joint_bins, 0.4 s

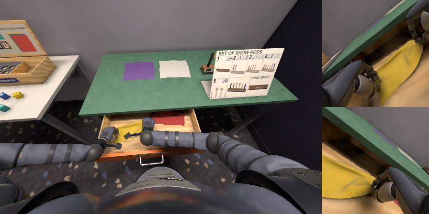R joints 34 8 -85 92 -13 -80 88, 445 78 708, 19 5 -98, 98 2 19, 0, tips 15 41 123, 21 54 126, 3 52 124, -13 48 121, -27 50 110. L joints 56 63 -120 117 -25 -58 121, 399 273 701, 22 -4 -98, -98 -4 -22, 12, tips 15 -33 124, 21 -60 125, 4 -61 125, -12 -61 122, -27 -63 109. Torso joints 679. Base. Head -3 54. Camera 123 -3 1381, 58 -3 -81, -5 -100 0

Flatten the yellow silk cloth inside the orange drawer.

131 128 134 132 138 125 121 0 128 128 128 128 128 128 128 128 128 128 127 128 128 128 128 119 123 129 121 122 127 134 31 128 128 128 128 128 128 128 128 128 128 128 128 128 128 128 128 128 128 128 128 128
